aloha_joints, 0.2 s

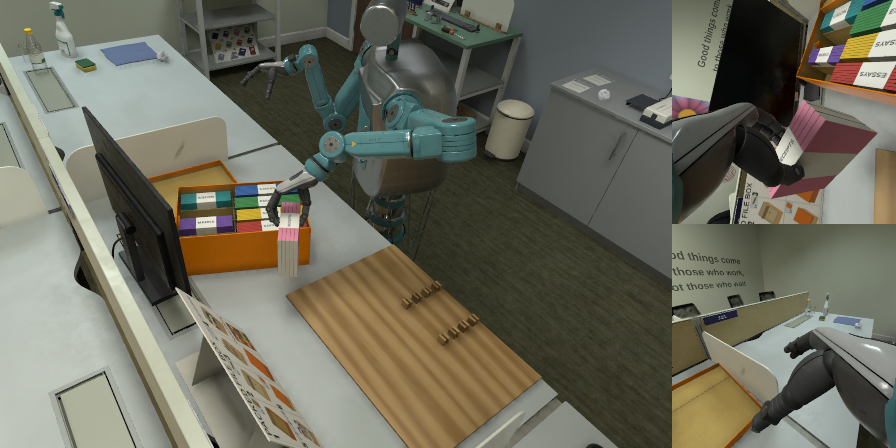R joints 27 7 -1 143 1 -101 61, 495 -222 1062, 56 45 -70, 71 -69 12, 96, tips 15 -12 123, 21 106 124, 4 106 125. L joints 35 114 -33 127 65 -48 28, 412 497 1051, 6 41 -91, -99 13 0, 44, tips 16 -18 124, 21 -77 125, 4 -77 125. Torso joints 295. Base. Camera 469 1448 1862, -14 -75 -65, -99 12 7
[0.614, 1.997, -0.584, 2.223, 1.131, -0.833, 0.484, 0.46, 0.016, -0.018, 0.124, 0.021, -0.077, 0.125, 0.004, -0.077, 0.125, 0.469, 0.114, -0.021, 2.502, 0.019, -1.768, 1.063, 1.00, 0.015, -0.012, 0.123, 0.021, 0.106, 0.124, 0.004, 0.106, 0.125, 0.295, 0.000, 0.000, 0.000]

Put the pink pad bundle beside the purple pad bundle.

[0.547, 1.927, -0.503, 2.094, 1.325, -0.714, 0.105, 0.31, 0.016, -0.041, 0.118, 0.020, -0.062, 0.122, 0.005, -0.068, 0.123, 0.467, 0.115, -0.019, 2.502, 0.021, -1.767, 1.063, 1.00, 0.015, -0.012, 0.123, 0.021, 0.106, 0.124, 0.004, 0.106, 0.125, 0.295, 0.000, 0.000, 0.000]
